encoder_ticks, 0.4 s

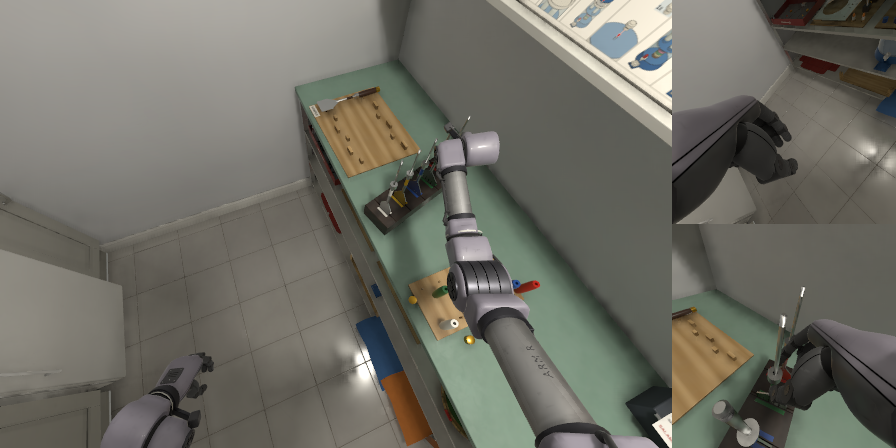R joints 45 10 52 -7 -57 61, 739 -405 218, 35 28 -90, 58 -82 -3, 20, tips 15 22 124, 23 70 126, 5 44 74, -11 40 66, -27 38 59. L joints -50 28 132 10 -55 20, 195 337 73, -21 0 -98, -98 4 21, 26, tips 15 -26 124, 22 -68 126, 5 -68 126, -11 -40 66, -27 -38 59. Torso joints 619. Base. Camera 222 -7 851, 44 -5 -90, -11 -99 0
2559,2163,2643,1971,1401,2744,20,15,22,124,23,70,126,5,44,74,-11,40,66,-27,38,59,1480,2370,3550,2167,1419,2276,26,15,-26,124,22,-68,126,5,-68,126,-11,-40,66,-27,-38,59,619,0,0,2048

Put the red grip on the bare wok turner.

2501,2201,2770,2019,1332,2726,20,14,22,124,23,71,126,5,44,74,-11,41,66,-27,38,59,1482,2371,3550,2167,1418,2276,27,15,-26,124,23,-68,126,5,-68,126,-12,-40,65,-27,-38,59,619,0,0,2048
